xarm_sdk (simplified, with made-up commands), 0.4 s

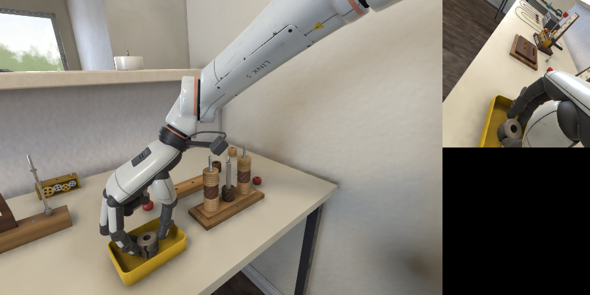R 537 179 44, 1 0 -100, 20 98 0, 34, tips 22 38 177, 34 93 178, 8 93 178, -14 61 79, -31 59 72. Base. Camera 186 276 360, 72 -60 -36, -65 -76 -1
arm.set_servo_cartesian([537.0, 179.1, 44.0, 179.8, 0.3, 168.3])
arm.set_gripper_position(211)
arm.move_thumb(21.7, 37.8, 176.8)
arm.move_index(34.2, 93.2, 178.4)
arm.move_middle(8.1, 92.8, 177.9)
arm.move_ring(-14.3, 60.6, 79.1)
arm.move_little(-31.3, 59.4, 72.2)
base.move(0.0, 0.0, 0.0)

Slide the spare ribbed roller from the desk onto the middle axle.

arm.set_servo_cartesian([537.5, 178.8, 108.2, 179.8, 0.4, 165.8])
arm.set_gripper_position(289)
arm.move_thumb(21.7, 32.5, 176.8)
arm.move_index(34.2, 100.2, 178.5)
arm.move_middle(9.1, 99.7, 177.9)
arm.move_ring(-14.3, 57.4, 90.0)
arm.move_little(-30.2, 55.8, 81.0)
